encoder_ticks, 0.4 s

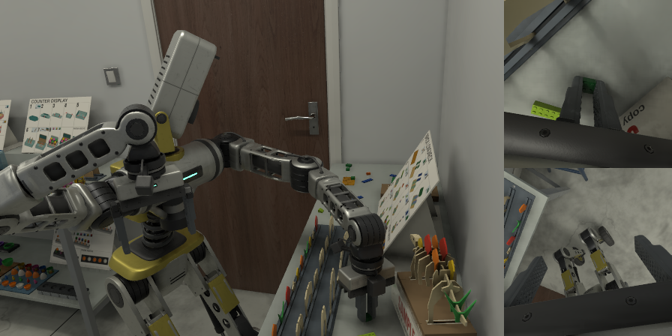R joints 137 59 -100 109 -57 110 -102, 340 -260 297, 0 0 -100, -41 -91 0, 110. L joints 85 2 -92 39 89 -85 6, 590 59 16, 0 0 -100, 50 86 0, 15. Torso joints 323. Base. Camera 916 -630 651, -63 70 -34, 76 64 -10
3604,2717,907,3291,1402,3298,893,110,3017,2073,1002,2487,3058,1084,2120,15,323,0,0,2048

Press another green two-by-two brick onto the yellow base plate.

3604,2717,907,3292,1402,3298,893,110,3028,2082,1007,2505,3059,1072,2128,0,323,0,0,2048
